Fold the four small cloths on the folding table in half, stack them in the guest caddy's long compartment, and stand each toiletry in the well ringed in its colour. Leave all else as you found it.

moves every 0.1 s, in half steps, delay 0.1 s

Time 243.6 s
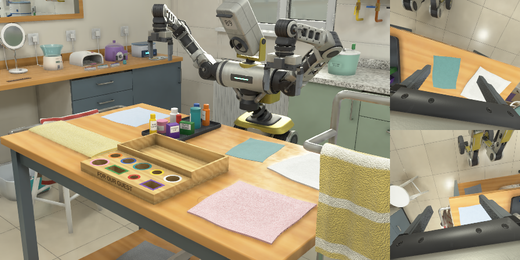C517 R458581790500600500579500438110e476553855 L575586644500600500579500438110e626550692

hold
R500496500 L500496500
R500484500e500484500 L500484500e500484500
R500468500e500466500 L500468500e500466500
R500456500e500456500 L500454500e498456500
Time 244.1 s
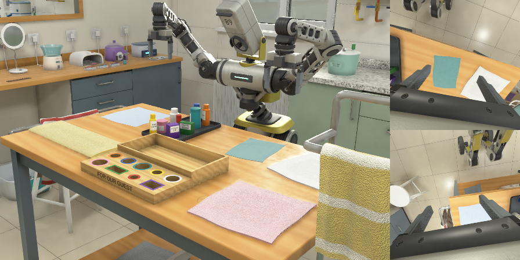C517 R458578790500600500579500438110e476551854 L575583644500600500579500438110e626549692

R500448500e501454498 L500448500e496456501
R500452500e501456498 L500454500e498458500
R500458500e500460500 L500460500e500460500
R500460500e500460500 L500460500e500460500
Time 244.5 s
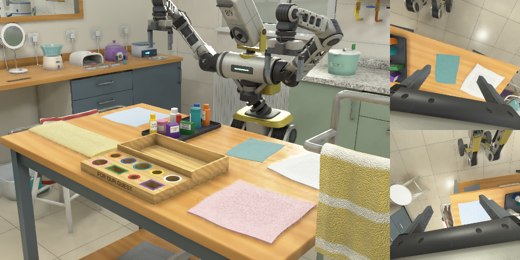C517 R458568790500600500579500438110e477541854 L575572644500600500579500438110e625539692

R500462500e500460500 L500460500e500460500
R500462500e500462500 L500462500e500460500
R500464500e498462500 L500464500e502462500
R500472500e497466505 L500472500e506464499
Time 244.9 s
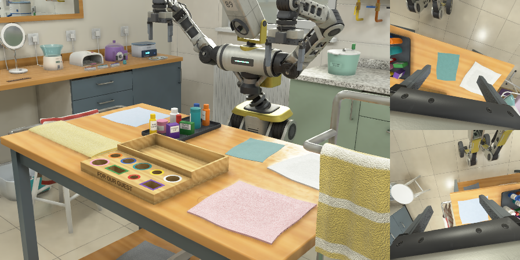C517 R458559790500600500579500438110e477532854 L575563644500600500579500438110e625530692

R500486500e497480505 L500488500e506478499
R500498500
hold
hold
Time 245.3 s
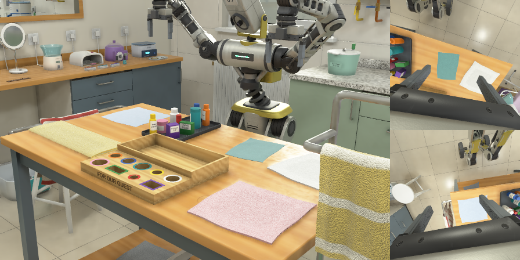C517 R458556790500600500579500438110e476528855 L575561644500600500579500438110e626525692

hold
L500498500
B504500493
B513500478
B523499461
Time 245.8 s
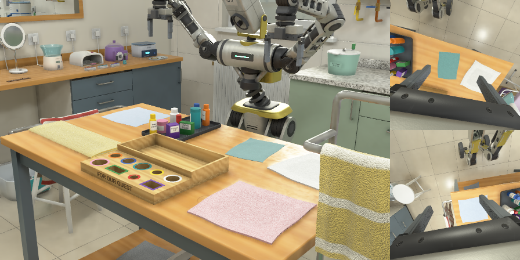C517 R458556791500600500578500437110e476528855 L572561643500600500578500437110e625525691

R496502499 L493502498 B531498448
B536498440
B537498436
B536498438
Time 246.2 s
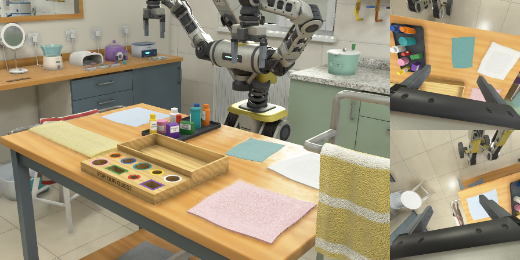C517 R450556799500600500566500425110e479528859 L538561635500600500566500425110e601525674

B532498445
B524499457
B515500473
hold
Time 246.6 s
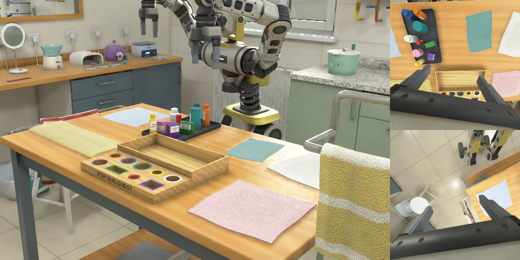C517 R444556808500600500554500416110e482528863 L505561632501600500554500416110e571525660

R502498500 L506498499
R502498500
hold
hold
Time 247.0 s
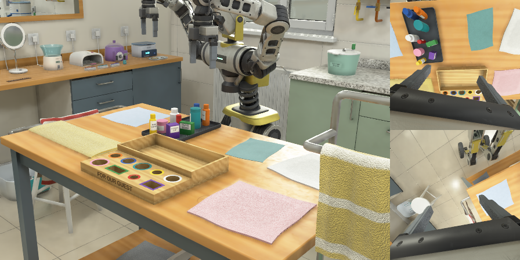C517 R444556808500600500553500415110e483528863 L505561632500600500553500415110e569525659

hold
L504502499500502500494
L518516489500514500500
L535530481500526500492
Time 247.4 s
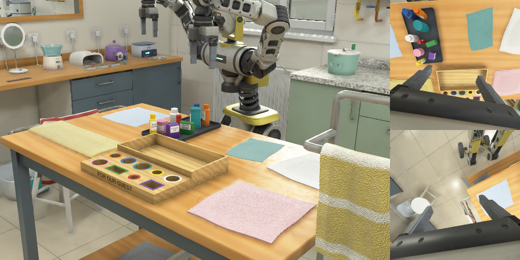C517 R444556808500600500553500415110e483528863 L506561631500600500551500414104e569525659

L544536477500532500500
L545538475500532500494
L547542474500532500500
L551544473500532500493
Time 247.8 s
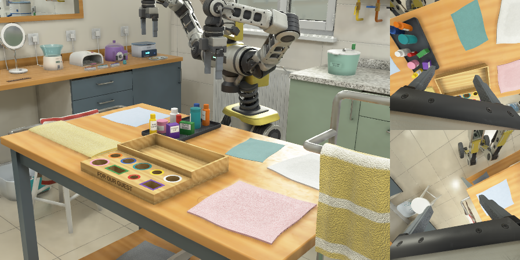C517 R444556808500600500553500415110e483528863 L515570626500600500529500404091e578531655

L553544471500532500500
L555546470500532500494
L555548470500532498500
L555548470500532498493
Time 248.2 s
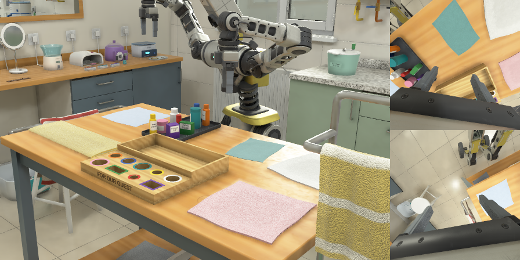C517 R444556808500600500553500415110e482528863 L527580619500600500505500400078e588542652

L553550473500532500500
L549554474500532500494
L540562478500532500500
L531566482500532500493
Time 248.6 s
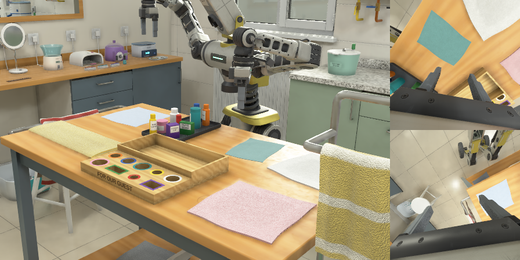C517 R444556808500600500553500415110e482528863 L538592613499600500480500402065e597554650

L522570488500530498500
L513570493500532498494
L505568497500532500500
L502566500500528500493
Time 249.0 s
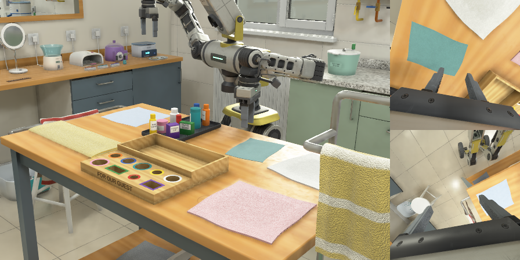C517 R444556808500600500553500415110e483528863 L543607611500600500456500410052e601567650

L502564500500518500500
L500556500
L500532500
L500508500
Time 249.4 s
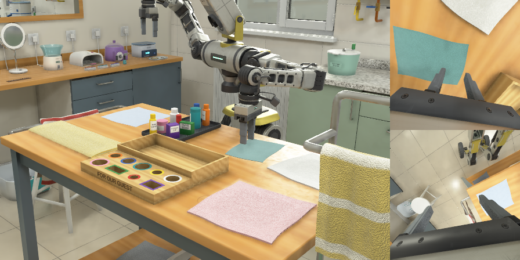C517 R444556808500600500553500415110e483528863 L543619611500600500446500416045e602574650

hold
hold
L500524500
L500548500
L500550500
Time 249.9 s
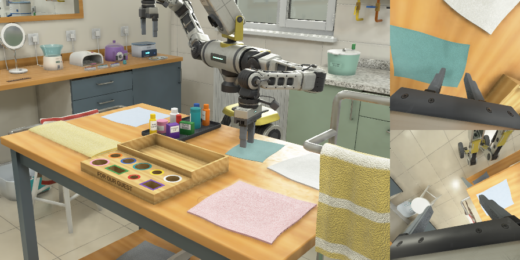C517 R444556808500600500553500415110e483528863 L543623611500600500447500415045e603575650

L500540500
L500528500
L500520500
L500512500
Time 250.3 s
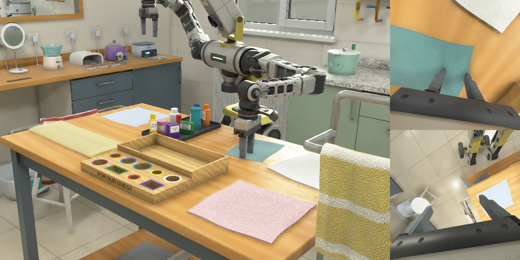C517 R444556808500600500553500415110e483528863 L543632611500600500447500415045e603577651

L500512500
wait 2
L500508500
L500504500
L500502500
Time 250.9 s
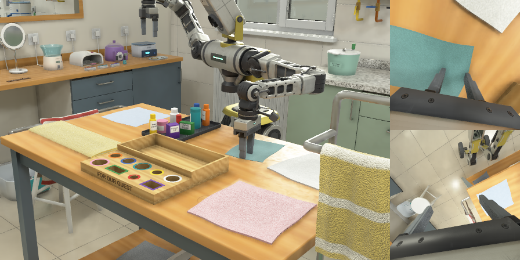C517 R444556808500600500553500415110e483528863 L543632611500600500447500415045e603577650

hold
hold
L500502500500500500494
hold
hold
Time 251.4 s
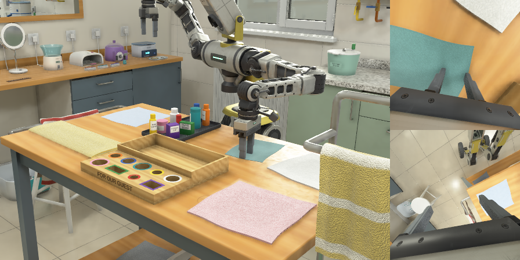C517 R444556808500600500553500415110e483528863 L543632611500600500447500415041e603577650

hold
L500502500500500500495
hold
hold
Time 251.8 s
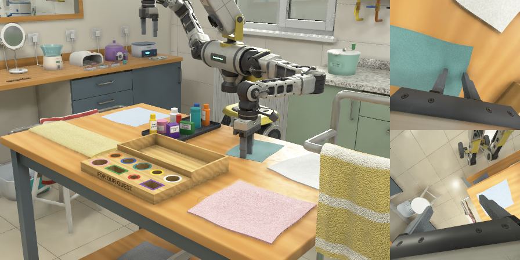C517 R444556808500600500553500415110e483528863 L543632611500600500447500415034e603577651

hold
L502502501502500500494
hold
L500502500
hold
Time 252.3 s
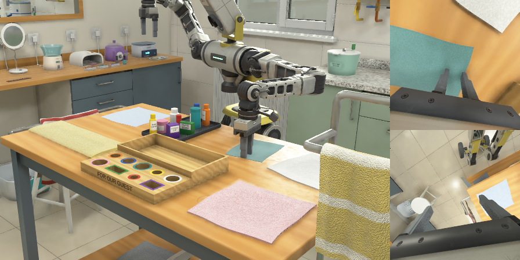C517 R444556808500600500553500415110e483528863 L543632611500600500447500415029e603577651

L500502500500500500495
hold
hold
hold
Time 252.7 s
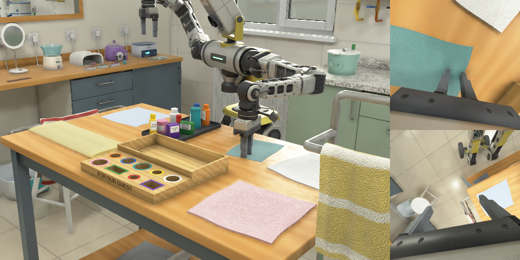C517 R444556808500600500553500415110e483528863 L543632610500600500447500415024e603577650

L500502502500500500495
hold
hold
hold
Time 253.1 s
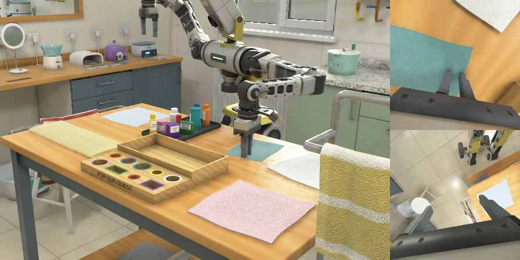C517 R444556808500600500553500415110e483528863 L543632611500600500447499416019e603578651

L500504500502500500494
hold
hold
hold
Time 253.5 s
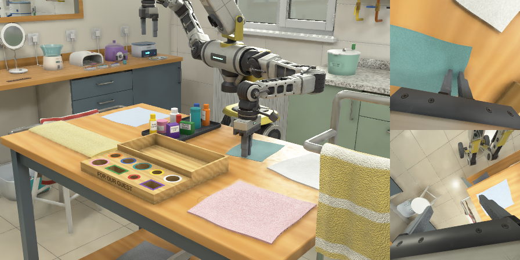C517 R444556808500600500553500415110e483528863 L542632611500600500446500416014e603576650

L502502501500500500494
hold
L500504500500500500503
hold
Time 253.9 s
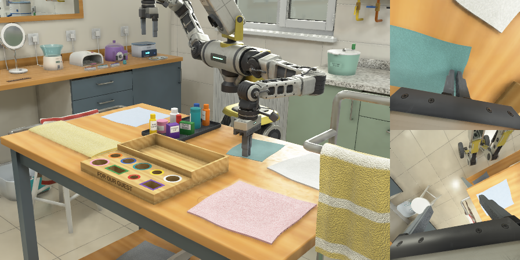C517 R444556808500600500553500415110e483528863 L543632611500600500446500416006e603578651

L502502500502500500495
hold
hold
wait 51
L500494500
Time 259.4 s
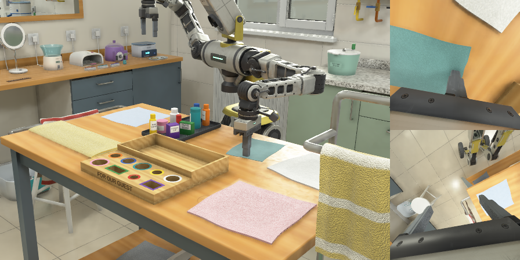C517 R444556808500600500553500415110e483528863 L543632611500600500446500416000e603577650

L500486502500500500540
L503486505
L507492511500500500540
L507498513500500500540
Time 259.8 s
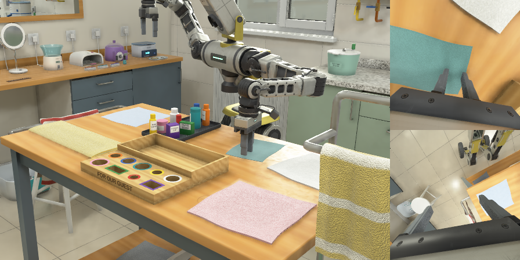C517 R444556808500600500553500415110e483528863 L543630611500600500446500416040e603579651

L507500513500500500535
L506504507
L502508501e502498501
L500510500
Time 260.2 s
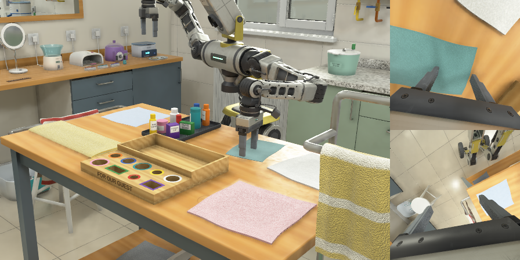C517 R444556808500600500553500415110e483528863 L544630613499600500446500416075e605585652

L500508500
L500508500
L500508500
L500506500
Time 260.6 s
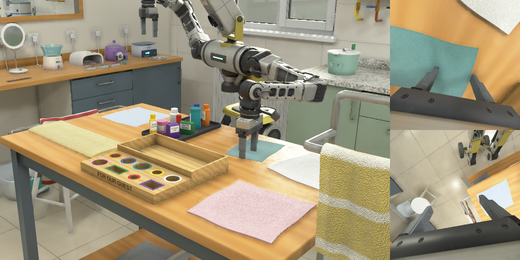C517 R444556808500600500553500415110e482527863 L544632613499600500446500416075e605585653

hold
hold
L500504502500500500490
L502504501500500500490
L502504501500500500494
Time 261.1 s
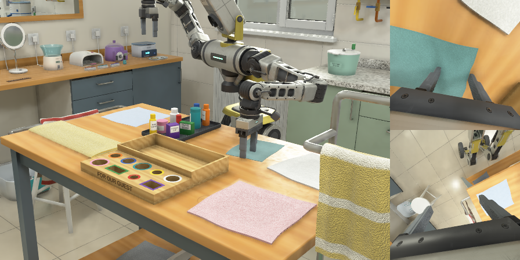C517 R444556808500600500553500415110e482527863 L544632614499600500446499416065e605585653

L502504501501500498490
L501504504502500500492
L501504504500500500490
hold
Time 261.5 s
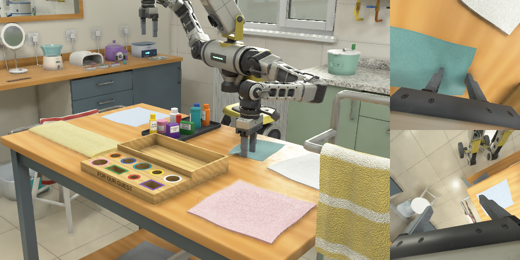C517 R444556808500600500553500415110e482527863 L545632614500600500446500416046e605585653

L503504503502500500493
hold
hold
hold
L501504504500500500492
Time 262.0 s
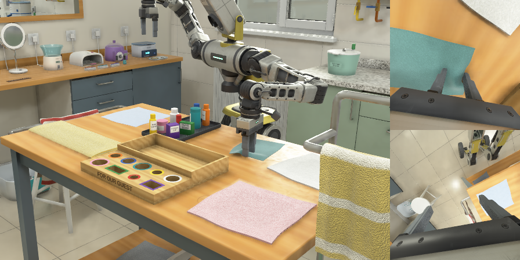C517 R444556808500600500553500415110e482527863 L545632614500600500446500416039e605586653

L499504504500500500490
L497504503502500500493
L497504503502500500490
L499504502
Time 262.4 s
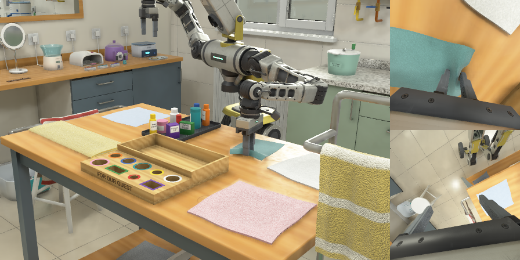C517 R444556808500600500553500415110e482527863 L545632615500600500446500416024e605586653

L499504502500500500490
L497504503500500500490
L497504503500500500495
L496504501
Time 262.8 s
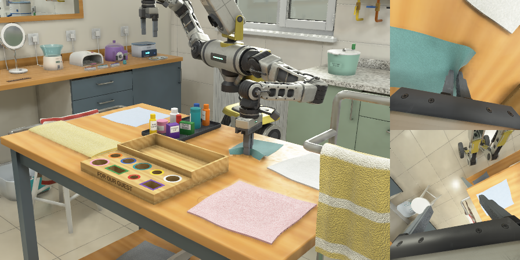C517 R444556808500600500553500415110e482527863 L544632615500600500447500415008e605586653

L496504501
hold
hold
L498504500502500500490
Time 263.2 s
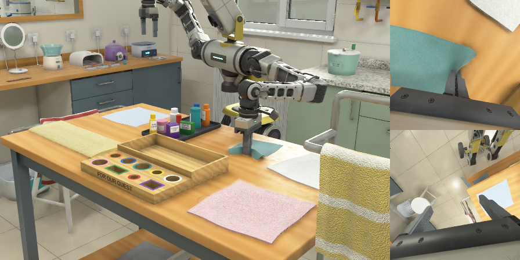C517 R444556808500600500553500415110e482527863 L544632615500600500447500415003e605585653

hold
hold
hold
L500486502497500503500
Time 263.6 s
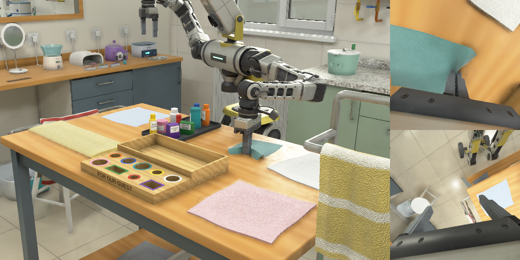C517 R444556808500600500553500415110e482527863 L544632615501600500447500415003e605584652

L501468504491500506500
L502462508489500507500
L504464509491500506500
L509466512491500506500
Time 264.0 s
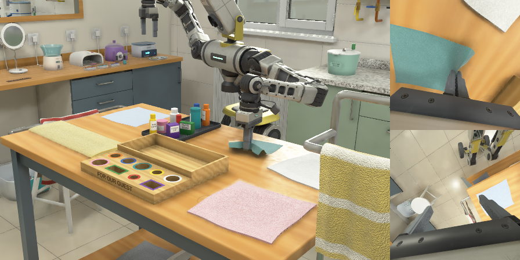C517 R444556808500600500553500415110e482527863 L544627616497600495447494416003e606590654

L512468514491500504500e514516513
L513472518491500504500e515506513
L511474520491500504500e518510516
L513478521491500506500e519508518
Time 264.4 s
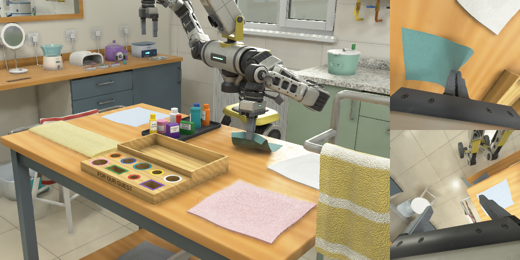C517 R444556808500600500553500415110e483528863 L546620619492599488447486416003e609594657

L514482523493500506500e519510520
L514486525493500506500e520514522
L514490525491500504500e523514525
L516496525491500504500e526512529
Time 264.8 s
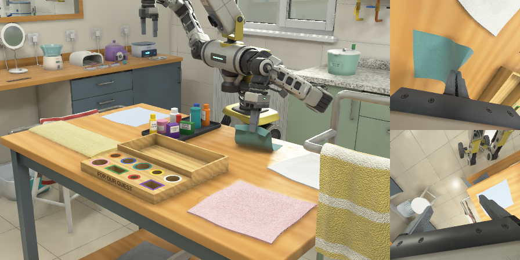C517 R444556808500600500553500415110e483528863 L549615625488598482448478417003e613596662

L516500523491500506500e524510529
L510500514
hold
hold
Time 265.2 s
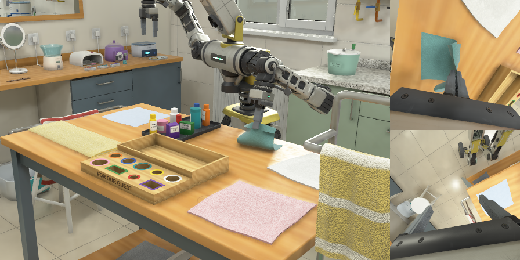C517 R444556808500600500553500415110e483528863 L552615629484596476449471419003e618599667

hold
hold
hold
hold
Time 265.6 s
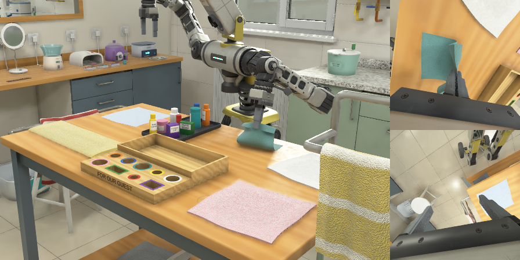C517 R444556808500600500553500415110e483528863 L552615629484596476449471419003e618599667

hold
hold
hold
hold
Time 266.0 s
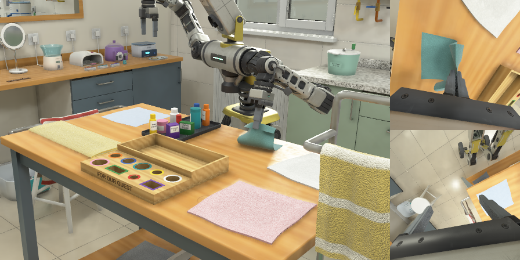C517 R444556808500600500553500415110e483528863 L552615629484596476449471419003e618599667

hold
hold
hold
hold
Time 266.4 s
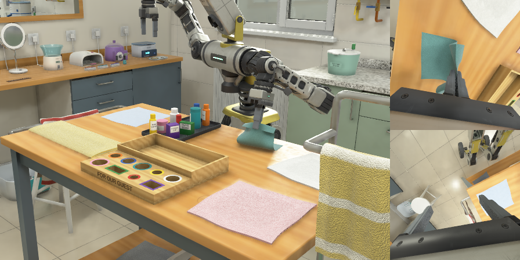C517 R444556808500600500553500415110e483528863 L552615629484596476449471419003e618599667

hold
hold
hold
hold
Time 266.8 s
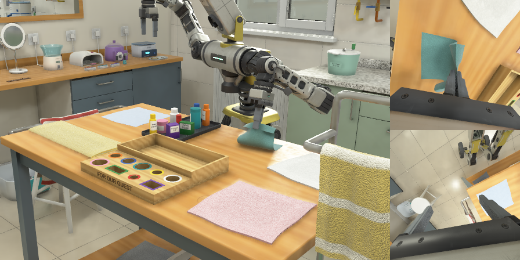C517 R444556808500600500553500415110e483528863 L552615629484596476449471419003e618599667

hold
hold
hold
L505506511495500503500e511506518
L511510520491500504500e525510535
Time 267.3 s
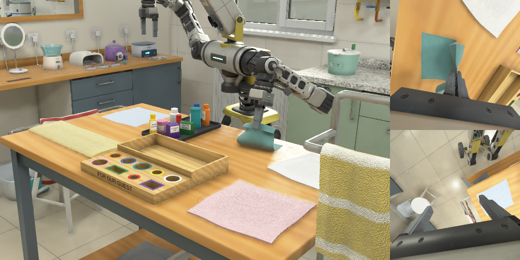C517 R444556808500600500553500415110e483528863 L552615629484596476449471419003e618599667

L516512523491500506500e524518541
L513516521491500506500
L511522518491500506500
L510526516491500504500
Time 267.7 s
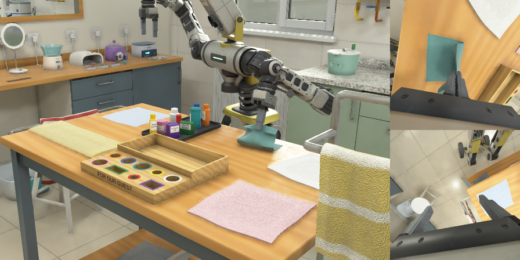C517 R444556808500600500553500415110e483528863 L555618634480593469450464421003e623603676

L508528515491500504500
L507530511491500506500
L506534507491500506500e503534553
L503534505491500504500e500532549
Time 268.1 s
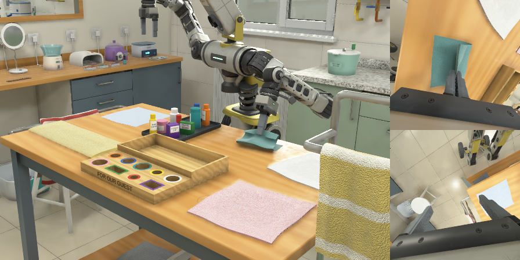C517 R444556808500600500553500415110e483528863 L557624637477590463452456424003e626609687

L500520502495500503500
hold
hold
hold
